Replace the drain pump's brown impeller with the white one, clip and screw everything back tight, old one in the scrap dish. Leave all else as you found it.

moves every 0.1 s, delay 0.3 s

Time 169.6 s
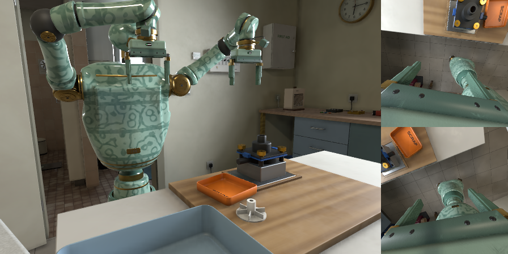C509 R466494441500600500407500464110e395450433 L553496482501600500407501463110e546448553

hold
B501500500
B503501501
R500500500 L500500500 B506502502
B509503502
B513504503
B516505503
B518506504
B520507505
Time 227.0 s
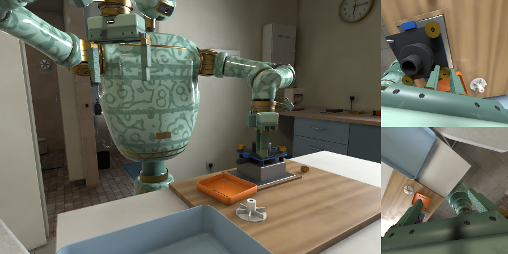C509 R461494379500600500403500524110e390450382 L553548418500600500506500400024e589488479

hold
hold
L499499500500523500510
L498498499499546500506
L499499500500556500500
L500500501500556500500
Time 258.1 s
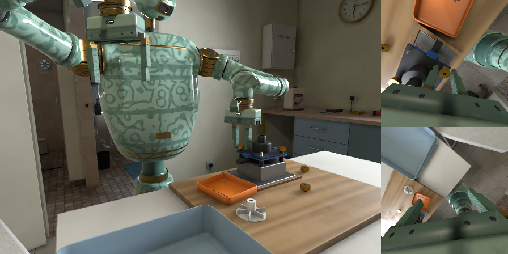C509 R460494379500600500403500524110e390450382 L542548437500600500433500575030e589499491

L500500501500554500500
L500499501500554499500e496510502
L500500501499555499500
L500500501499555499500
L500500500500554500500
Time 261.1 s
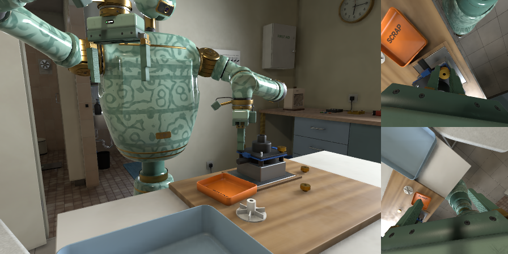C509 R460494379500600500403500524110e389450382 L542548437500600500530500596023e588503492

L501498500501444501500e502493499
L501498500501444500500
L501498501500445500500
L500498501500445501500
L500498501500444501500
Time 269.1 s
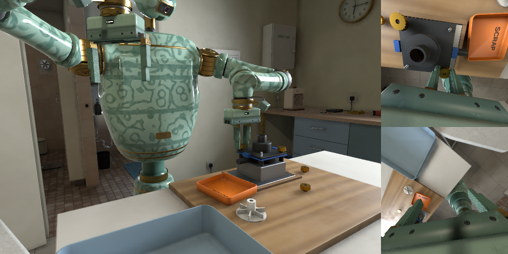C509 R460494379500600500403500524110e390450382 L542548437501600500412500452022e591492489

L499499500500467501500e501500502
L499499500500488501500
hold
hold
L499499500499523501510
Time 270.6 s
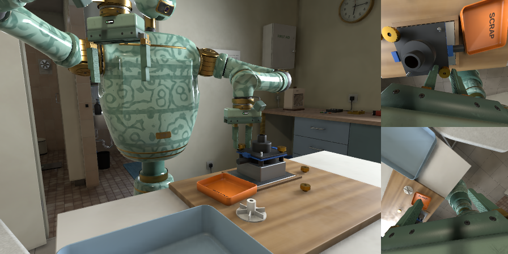C509 R460494379500600500403500524110e390450382 L542548437500600500400500493030e591494490

L500500501500556499500e497509501
L500500500500555499500
L500500500500554500500
L500499500499555500500
L500499501499555500500e496510503
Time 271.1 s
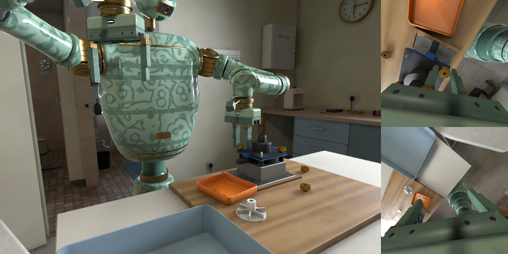C509 R460494379500600500403500524110e390450382 L542548437500600500444500583030e589498491

L500500501499557499500
L499500501500556499500
L500500500500555499500
L500500500499555500500
L500500501499555500500e494512503
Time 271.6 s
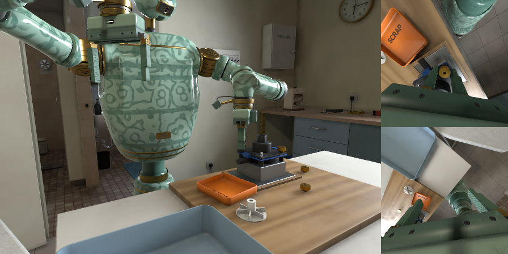C509 R461494379500600500403500524110e390450382 L542548437500600500541500591030e588503492

L500499501500555499500
L500500501500556499500
L500500500499555500500
L500500500499555500500e493513503
L500500501500556500500
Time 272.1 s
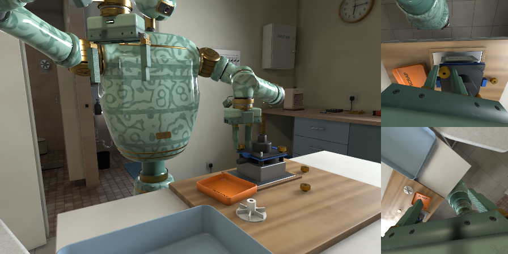C509 R461494379500600500403500524110e390450382 L542548437500600500599500513030e586507492

L500500501500556499500
L500500501499548499487e493512502
L499500500500510500500
L500499500500469500500
L500499500500448500500e507489499
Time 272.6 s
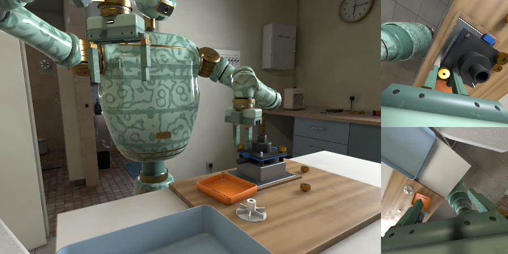C509 R460494379500600500403500524110e390450382 L542548437500600500563500422030e583513493

L500499500500443500500
L500499500501444501493
L500499500501444501504
L500499500501445501500e505490498
L500499500500444500500
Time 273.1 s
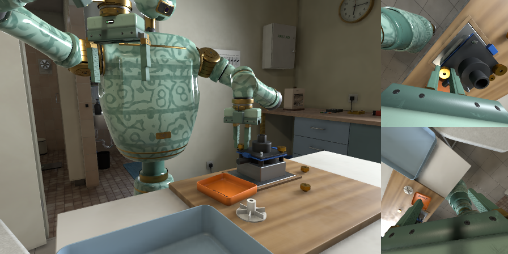C509 R460494379500600500403500524110e390450382 L542548437500600500589500455023e584511493

L500499499500444500500
L500499499500444501500
L501499499500445501500e503492499
L501499499500445501500
L501499500500444500500
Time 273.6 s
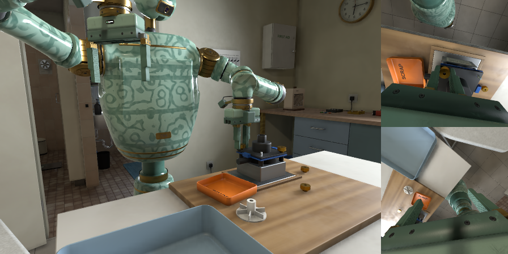C509 R460494379500600500403500524110e390450382 L542548437500600500584500554023e587505492

L501499500500445500500
L501499500500444501500e502493499
L501499500500444501500
L501499500500444501500
L501499500501445500500
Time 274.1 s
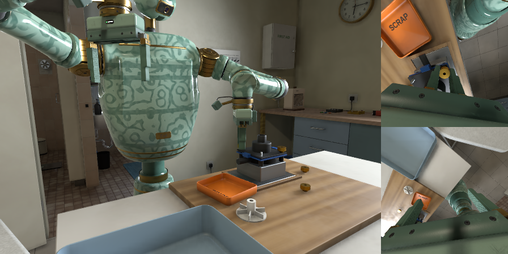C509 R460494379500600500403500524110e390450382 L542548437500600500499500600023e589500491

L500499500501444500500
L500499500500444501500
L500499500500444501500e501495500
L500499500500445501500
L500499500500444501500
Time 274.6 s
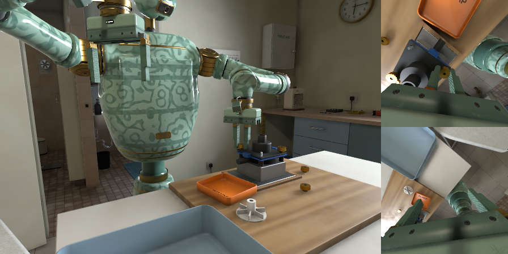C509 R460494379500600500403500524110e390450382 L542548437500600500414500551023e590496490

L500499500500444501500
L500499500500444501500
L500499500500444501500
L499499500500444501500
L499499500500447501500
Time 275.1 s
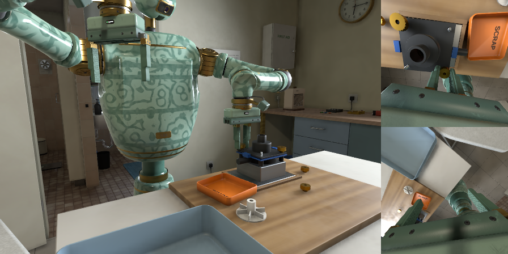C509 R460494379500600500403500524110e390450382 L542548437501600500412501453023e591492489

L499499500499467501500e501500501
L499499500499488501500
hold
hold
L499499499499523501510
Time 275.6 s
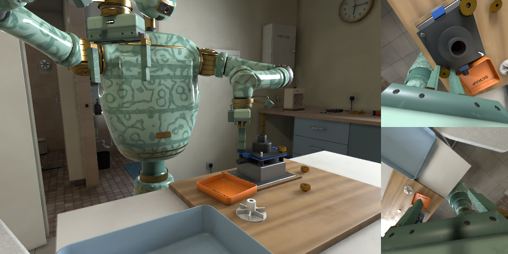C509 R461494379500600500403500524110e390450382 L542548437501600500482500402023e591489488

L499499499499545500508
L499499500499556500500
L499500501500556500500
L500500501500555500500
L500500500500556499500e498509502
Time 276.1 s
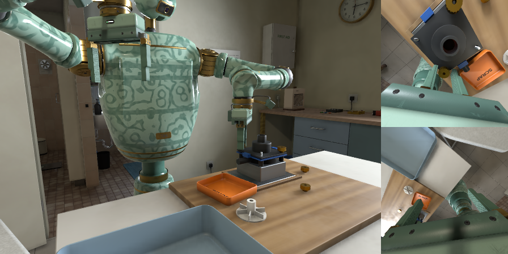C509 R461494379500600500403500524110e390450382 L542548437500600500453500412030e591490489

L500499500500555499500
L500500501500556499500
L500500501500556500500
L500500501499556500500
L500499500499555499500e498509502
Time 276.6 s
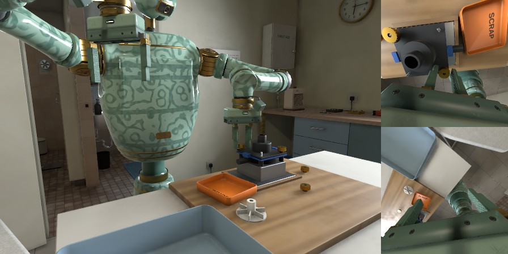C509 R461494379500600500403500524110e390450382 L542548437500600500400500494031e590494490

L500500501500556499500
L500500500500555499500
L500499500499555500500
L500500501499556500500
L500500501500556499500e496510502
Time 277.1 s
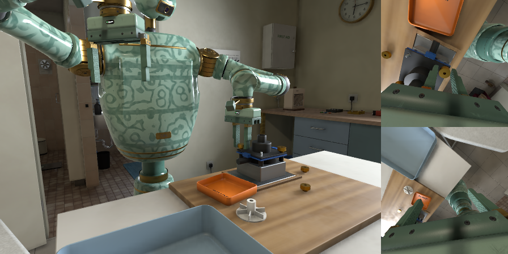C509 R460494379500600500403500524110e390450382 L542548437500600500435500576031e589498491

L499500500500555499500
L499500500499555499500
L500500501499556500500
L501499501500555500500e496511502
L500499500500555499500
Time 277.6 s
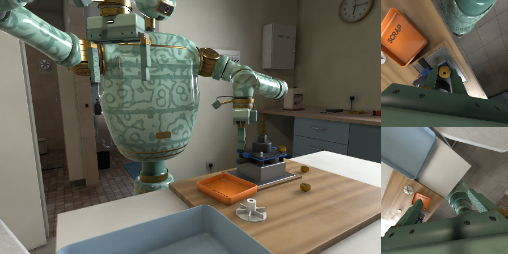C509 R461494379500600500403500524110e390450382 L542548437500600500540500592031e588502491

L499500500499556499500
L500500501499555500500
L501500501499555500500e493512503
L500500501500555500500
L499500501500556499500
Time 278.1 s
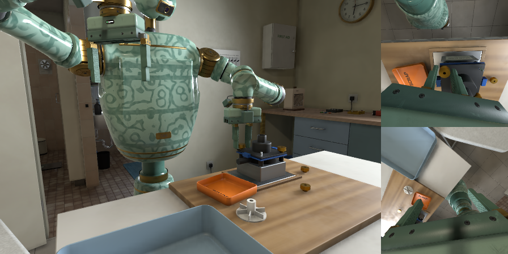C509 R460494379500600500403500524110e390450382 L542548437500600500599500513031e586507492

L500500500499555499500
L500500500499547500487e493512502
L500500501500511500500
L500499500500470500500
L500499500501448500500e506489499
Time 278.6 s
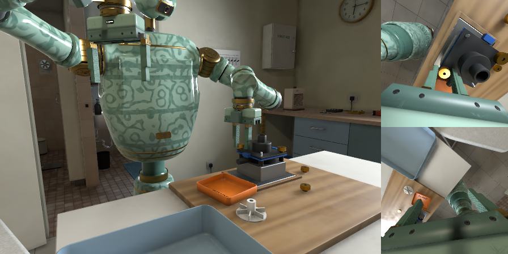C509 R460494379500600500403500524110e390450382 L542548437500600500563500423031e583512493

L500499500501444500500
L500499500500444500493
L500499500500444501504
L500499499500444501500e505490498
L500499499500444501500
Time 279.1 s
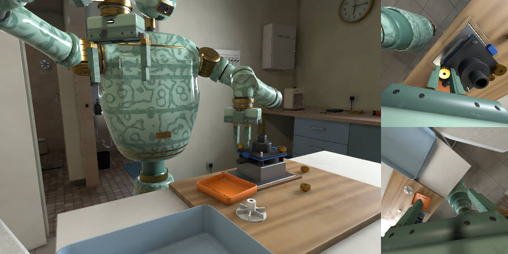C509 R461494380500600500403500524110e390450382 L542548437500600500590500456023e584510493

L500499499500444501500
L500499499501444501500
L501499499501444501500e503492498
L501499499500444501500
L501499499500444500500
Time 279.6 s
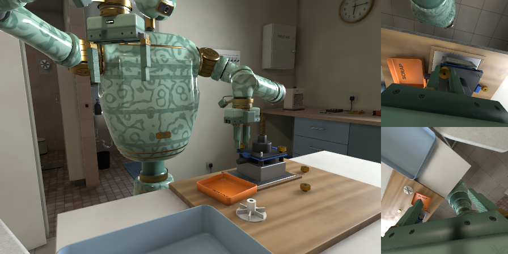C509 R460494380500600500403500524110e390450382 L542548437500600500585500553023e587504492

L501499499500444500500
L501499500500445500500
L501499500500445500500
L501499500500444501500e502494499
L501499500500444501500
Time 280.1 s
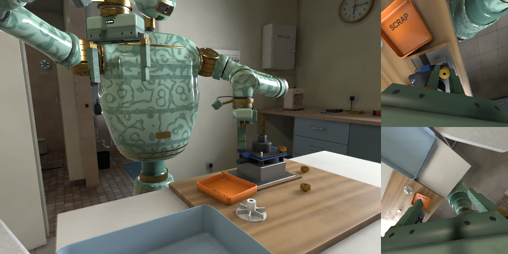C509 R460494379500600500403500524110e390450382 L542548437500600500498500600023e589500491

L501499500501445501500
L500499500501444501500
L500499500500445501500
L500499500500445501500
L500498500500444501500e501495499
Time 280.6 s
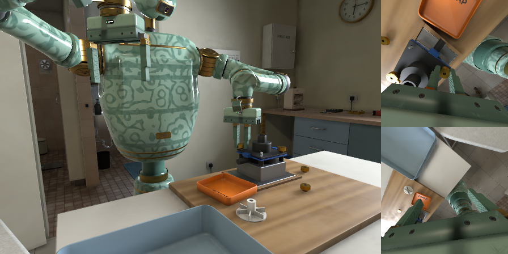C509 R460494379500600500403500524110e390450382 L542548437500600499419500559023e590495490

L500498500500444501500
L500497501500445501500
L500498501500444501500
L499498500500444501500
L499498500500448501500
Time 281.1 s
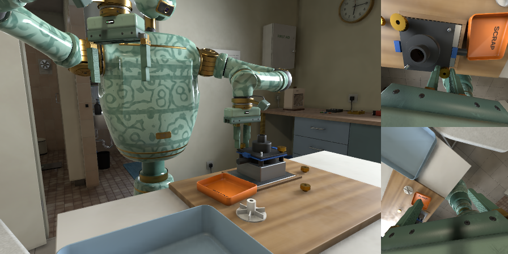C509 R461494379500600500403500524110e390450382 L542547437500600500412500453022e591492489

L499498500500468500500
L499498500500487500500
L499499500
hold
L499498500
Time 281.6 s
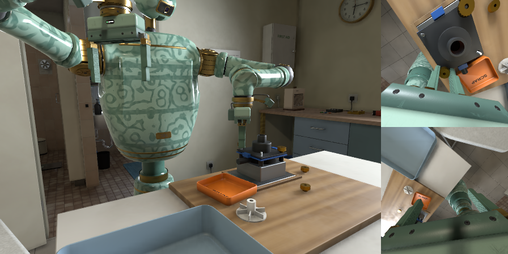C509 R461494379500600500403500524110e390450382 L542547437500600500481500402022e592488488

L499491500
L500482500500502500500
L506471498500509500500
L514464496500516500500e504484506
L528469493500519500500
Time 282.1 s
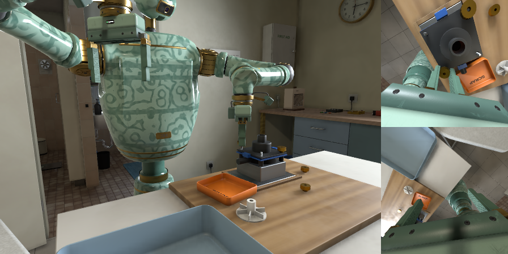C509 R461494379500600500403500524110e390450382 L542544437500600500483500401022e592487488

L540481489500520500500
L548495487500520499500
L549506486500520499500
L549515486500520499500
L547521487500520499500
